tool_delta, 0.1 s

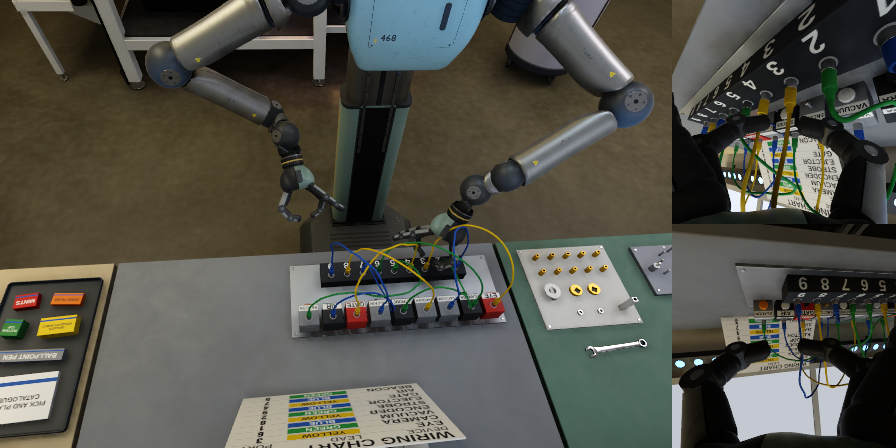R -33 919 636, 27 58 -77, 95 -1 32, 25, tips 0 -22 129, 23 103 129, 0 20 130, -23 100 132. L 297 963 544, -37 84 -39, 76 4 -64, 25, tips 0 22 129, 23 -102 129, 0 -21 130, -23 -102 129. Base. Camera 1049, 4 83 56, 100 -5 0

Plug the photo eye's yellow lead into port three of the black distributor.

R500500500500500500501t500500500i500501499r500504496 L507487479500500500499t500500500i500500500m500500500r500500500 B500500500
